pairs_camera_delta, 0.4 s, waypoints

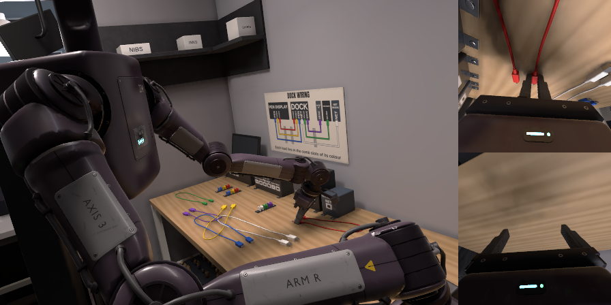R 361 310 502, 55 78 30, -28 -16 95, 110. L 260 252 1171, -22 87 45, -55 26 -79, 12. Base. Camera 554, -15 -96 -22

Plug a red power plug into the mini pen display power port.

R: position x=+0 y=+0 z=+0 | L: position x=-3 y=-12 z=-1 rotation rx=+0.7 ry=+1.4 rz=+0.4 grip=-12 | base forward=+0 left=+0 turn_left=+0.0
